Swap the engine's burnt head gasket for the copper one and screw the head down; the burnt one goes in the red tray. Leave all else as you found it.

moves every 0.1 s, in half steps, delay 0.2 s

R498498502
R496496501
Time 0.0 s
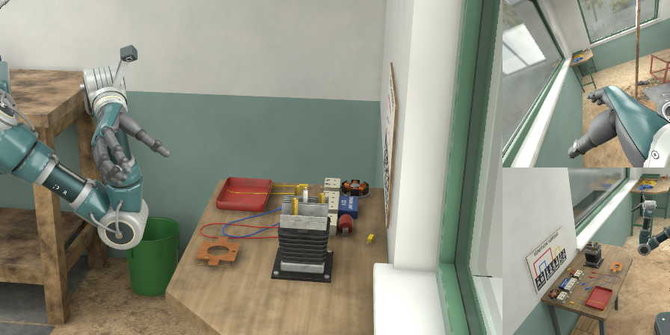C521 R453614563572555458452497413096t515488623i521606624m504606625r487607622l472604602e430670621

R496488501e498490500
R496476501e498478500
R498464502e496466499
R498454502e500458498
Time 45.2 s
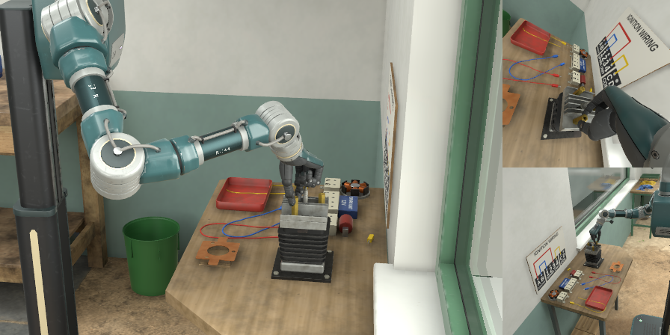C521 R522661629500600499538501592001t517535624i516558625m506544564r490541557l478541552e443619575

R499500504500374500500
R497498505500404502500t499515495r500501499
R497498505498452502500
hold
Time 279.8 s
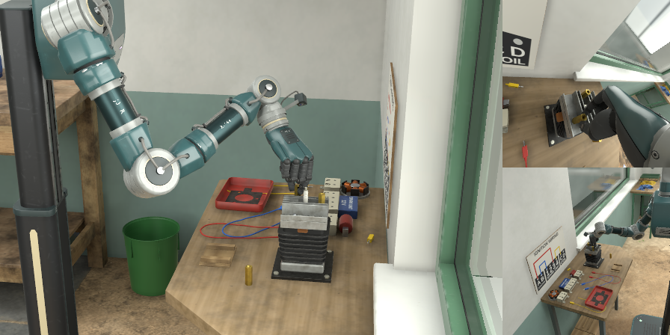C521 R524661646500600500556500417001t513536623i516558625m507545563r490542556l478541551e448640617

R498498502500500500500
Rt508514495r500501500l500501500
hold
hold
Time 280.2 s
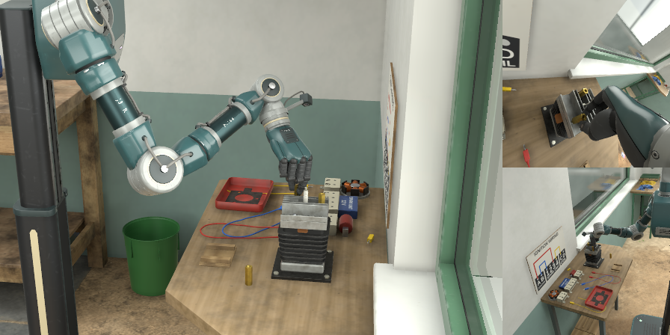C521 R524661646500600500555500416001t514536624i516557625m507545563r490543556l478542551e448640618

hold
R503498506500492500500t504508497i501492497
R503496508500476500500t500501500i500499500
R505496507500440500500t500499500i500501500
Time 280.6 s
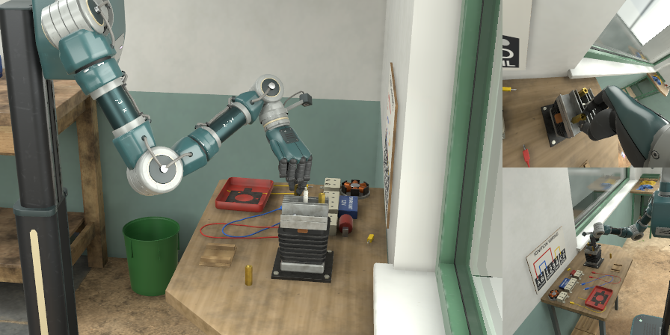C521 R524661646500600501558500418002t514535624i516558625m507545563r490543556l478542551e448640617

R503496506500404500500t500499500i500501500e475482405
R501498504498386500500t501499499i500501499
R498498500498382500500t501499500i500502500
R498500502500380500500t501498500i500503500
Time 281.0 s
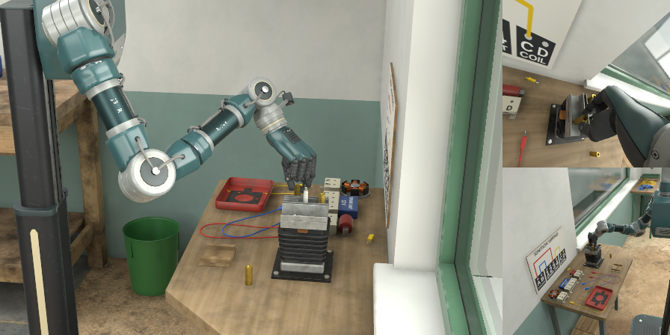C521 R525661647499600500592501461006t514532624i516560625m507545563r490543556l478542551e444637601

R498498502502380500500i500502500
R500498502502384500500
R500498502502390500500i500501500m500500502r500499502l500499501
R500498502502394500500i499501500m500499506r500498506l501498505e536432456
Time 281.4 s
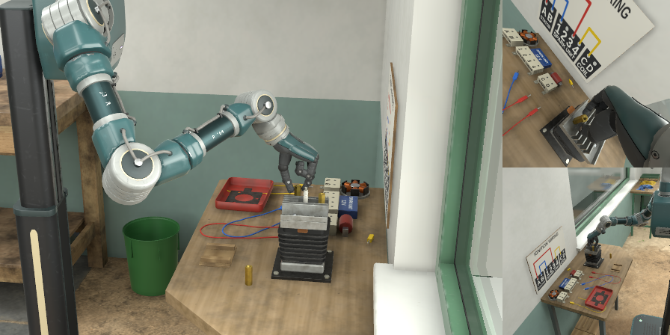C521 R525661646499600499587501550009t515530624i516562625m507545563r490543556l478542551e442626582

R498500502502396500500i499501500m500497506r500499504l500499503
R500500500500394500500m500500505r500497504l501498505
R499500504500390500500m500501504r500498504l500499504
R499496504502396500500m500501504
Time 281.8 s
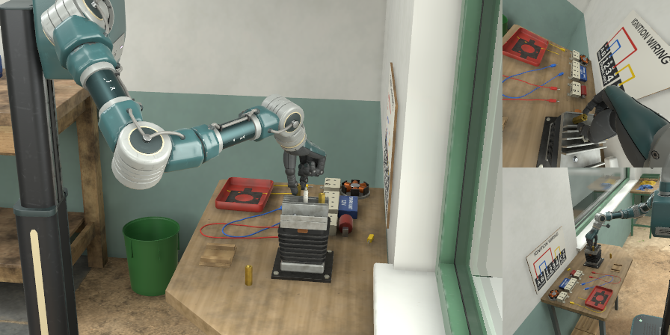C521 R525662646499600499539501592009t515530624i515564625m507543569r490541561l478540555e451615578

R497498505502414500500m500500502l500500502
R496498503502442500500m499500502r500501501
R496498503500472500500r500501501l501500501
Rm500500502r500501501
